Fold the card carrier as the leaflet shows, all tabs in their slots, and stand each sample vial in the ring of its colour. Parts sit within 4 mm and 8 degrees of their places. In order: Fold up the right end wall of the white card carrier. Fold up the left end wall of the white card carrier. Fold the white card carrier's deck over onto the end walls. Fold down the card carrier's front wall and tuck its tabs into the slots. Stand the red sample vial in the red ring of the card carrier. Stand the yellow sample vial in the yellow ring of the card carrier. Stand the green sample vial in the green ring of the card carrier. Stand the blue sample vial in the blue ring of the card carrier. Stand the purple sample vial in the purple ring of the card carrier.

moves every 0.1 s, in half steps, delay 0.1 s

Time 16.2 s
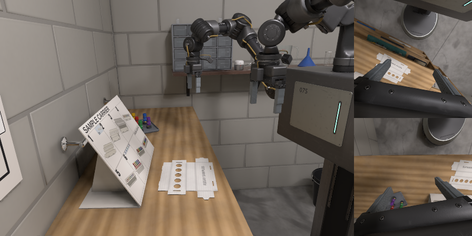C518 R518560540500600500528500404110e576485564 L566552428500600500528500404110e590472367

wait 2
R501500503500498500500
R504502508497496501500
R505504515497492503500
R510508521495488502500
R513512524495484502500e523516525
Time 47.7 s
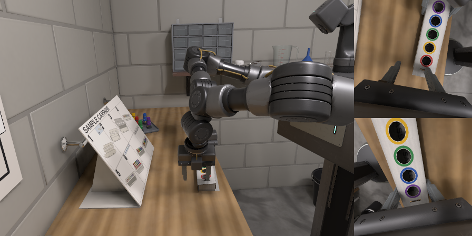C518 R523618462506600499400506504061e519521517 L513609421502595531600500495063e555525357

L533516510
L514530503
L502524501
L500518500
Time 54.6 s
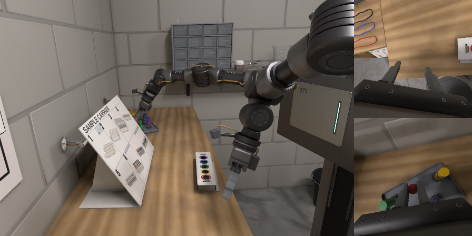C518 R434607576446584494488500599021e531542555 L530599384465591478530533590063e567501351

R515404471500494500500
R537426435500486500500e545454551
R554458405500478500500
R563480391498474499500
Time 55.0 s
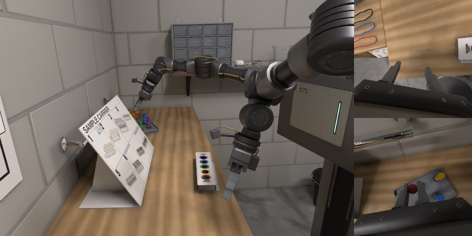C518 R437591570446584492484500599021e535532559 L530599383465591478530533590063e567501351

R566496384498472499500
R566500379499472497500
R566500377498472499500
R566500377498472499500
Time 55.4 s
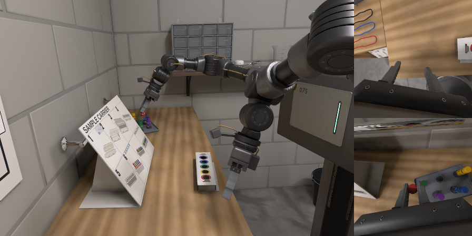C518 R450588548448584483467499594021e546533571 L530599384465591478530533590063e567501351

R567502382498472499500e510496508
R568504380499472497500
R568502380499472497500
R568502378499470497500
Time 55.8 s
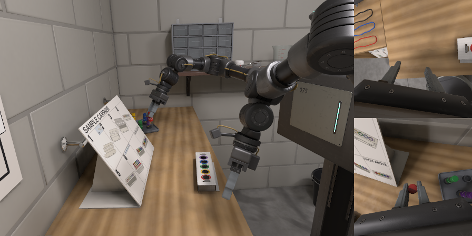C518 R463588524452584473450499587021e549533574 L530599384465591478530533590063e567501351

R568502380498470499500
R568502380498470499500
R568502380499472497500e472484471
R568502380499472497500e467480462
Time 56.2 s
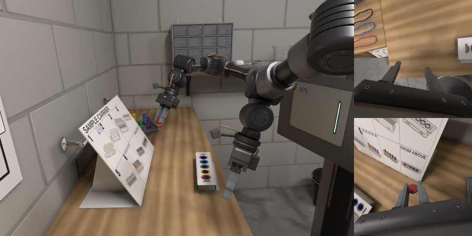C518 R477588501458584464434499575021e546532571 L530599384465591478530533590063e567501351

R568502380499472497500e463476455
R568502378498470499500
R569500381500472500500
R569500382500472500500
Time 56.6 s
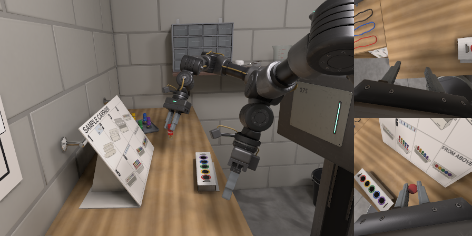C518 R490588477467584457421500561021e539527562 L530599384465591478530533590063e567501351

R569500382499472497500
R569500382499472497500e455480420
R569500382500472500500e457476409
R568498384500474500500e460476400
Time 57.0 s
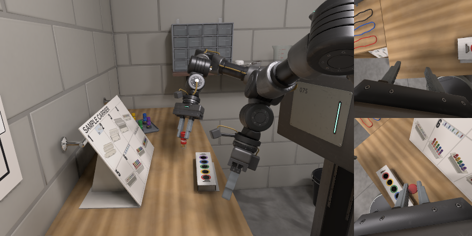C518 R504588454476584452410500545021e530524547 L530599384465591478530533590063e567501351

R567506388498474499500e464486400
R562518395498476499500
R549534418498480499500
R529550451
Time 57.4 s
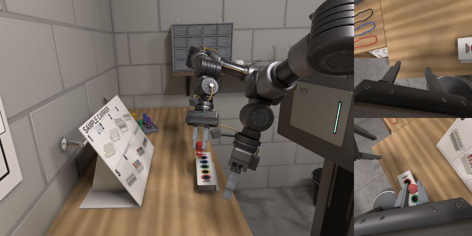C518 R517590431485584448404500528021e522520527 L530599383465591478530533590063e567501351

R511548481500496500500
R503532497
hold
R500502500
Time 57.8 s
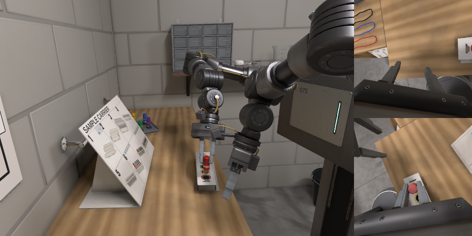C518 R521598424488584447403500523021e519526520 L530599384465591478530533590063e567501351

R500500500
hold
hold
R500504496500498500500
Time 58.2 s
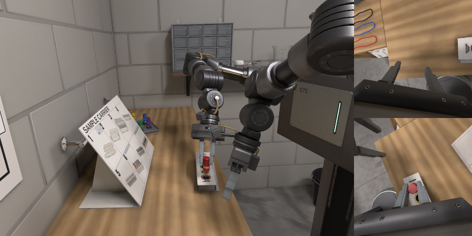C518 R521599424488584447403500523021e518526520 L530599384465591478530533590063e567501351

R500510494
R500522494500498500500
R499532497
R500540500
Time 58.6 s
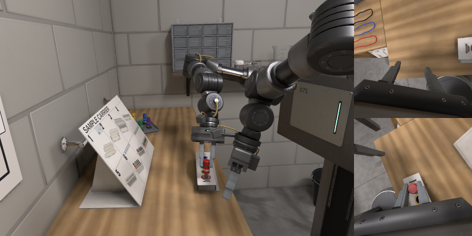C518 R521602423488584447402500522021e518528519 L530599383465591478530533590063e567501351

R502542501
R502532501
R500520500
R500508500
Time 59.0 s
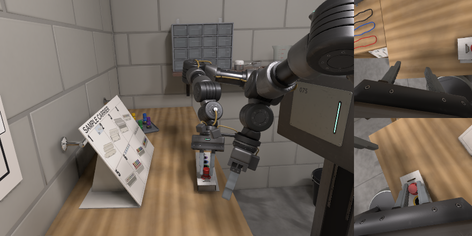C518 R521609423488584447402500522021e517534518 L530599384465591478530533590063e567501351

hold
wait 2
R500500500500500500523
hold
hold
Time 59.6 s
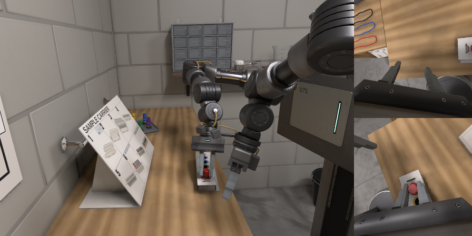C518 R521610423488584447402500522021e516535519 L530599384465591478530533590063e567501351

hold
hold
hold
R500492500e502488501
R499460502e508462503
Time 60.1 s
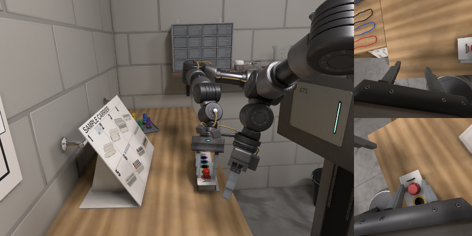C518 R521610423488584447402500522044e516535519 L530599384465591478530533590063e567501351

R495428509500502500500
R475428544499512502500
R453456583499522502500
R436484611497526503500
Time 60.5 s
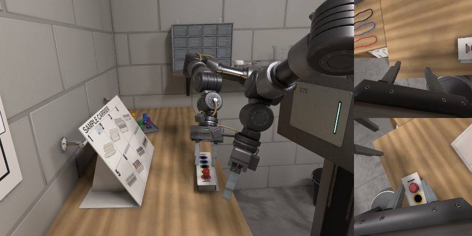C518 R519599426486584447403500525044e519527523 L530599383465591478530533590063e567501351

R431496618497528503500e540510611
R433500618499530504500e545512604
R435498614499532504500e548514594
R435500614499532504500e550520589
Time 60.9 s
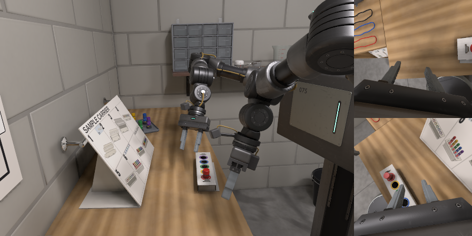C518 R505597450474582450410498543044e527528545 L530599384465591478530533590063e567501351

R431500618499532504500e553520583
R432500620499534504500e552522574
R433500618499534504500e551520565
R433498618499534504500e549522558
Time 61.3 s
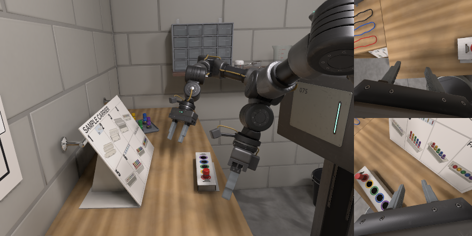C518 R492597473462581455422497562044e537532562 L530599384465591478530533590063e567501351

R433498618499532504500e546518549
R436500617499534504500e544516544
R432500620498534506500e538516535
R433498618498534506500
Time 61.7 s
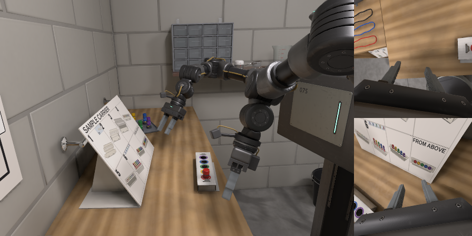C518 R479597497451579464438497578044e547536572 L530599384465591478530533590063e567501351

R435498619499534504500
R435498619499534504500
R435498619499534504500
R434498621498534506500
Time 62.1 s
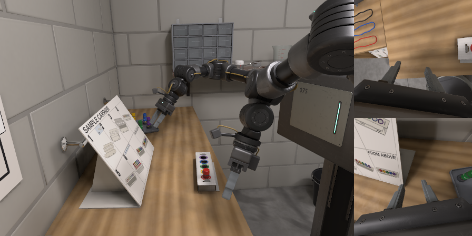C518 R465596521442578476458497591044e552539577 L530599384465591478530533590063e567501351

R435498619500534506500e500498500
R435498619500534504500
R435496619499534504500
R437498620499532504500
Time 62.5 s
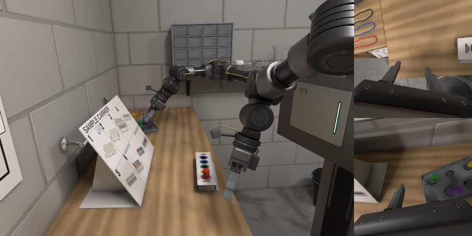C518 R452596546435576489480497598044e553540578 L530599384465591478530533590063e567501351

R437500620498532506500
R436498617500532506500
R436498617500532504500
R438496609500530504500
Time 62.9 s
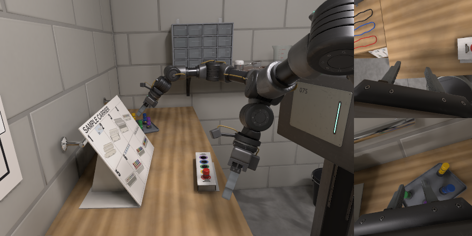C518 R439596570433574503503499600044e548541574 L530599384465591478530533590063e567501351

R444500601499526504500e428502424
R453508583499522504500e426512417
R463516561500516504500
R478518532501510503500
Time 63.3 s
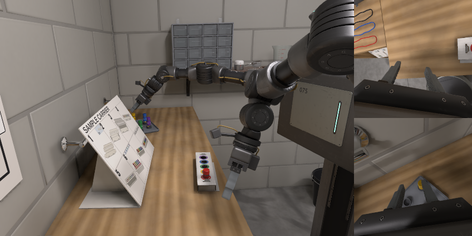C518 R429597591433573514521500598044e534542560 L530599384465591478530533590063e567501351

R490514511
hold
R500502500
hold
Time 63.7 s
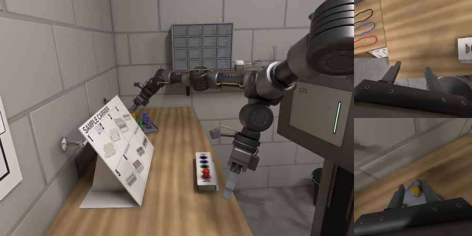C518 R426600595433572517525500597044e528547551 L530599384465591478530533590063e567501351

hold
hold
hold
R500522500
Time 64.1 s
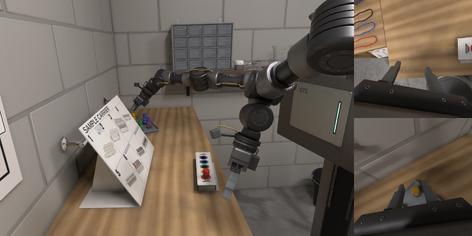C518 R426600595433572517525500597044e527547550 L530599384465591478530533590063e567501351

R500544500
R500546500
R498532499
R500514500
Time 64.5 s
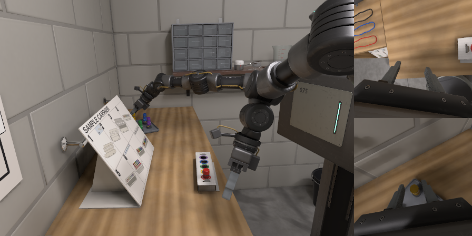C518 R426607595433572517525500597044e527552550 L530599384465591478530533590063e567501351

R501504498
hold
hold
hold
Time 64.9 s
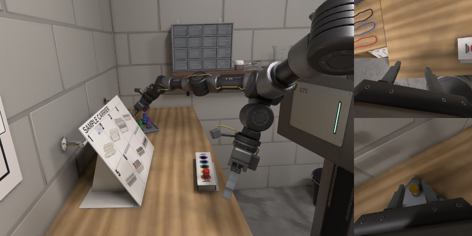C518 R426609595433572517525500597044e527553549 L530599384465591478530533590063e567501351

R500500500500500500472
hold
hold
hold
hold
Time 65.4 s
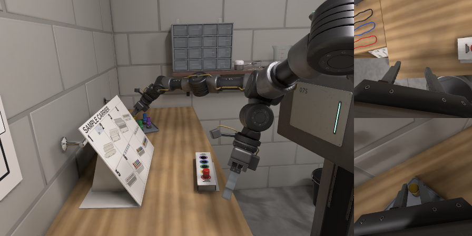C518 R426609595433572517525500597022e527554549 L530599384465591478530533590063e567501351

hold
R500490500500500500492
R500472500
R501442498
R504410495e501442503
